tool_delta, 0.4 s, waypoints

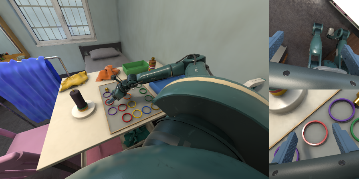R -159 434 420, -70 71 7, 9 -1 100, 67. L -391 145 -48, 0 100 0, 65 0 76, 110. Base. Head -50 41. Camera 488, 0 65 76, 100 0 0

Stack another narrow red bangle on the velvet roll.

R494497529 B500500500 E500500
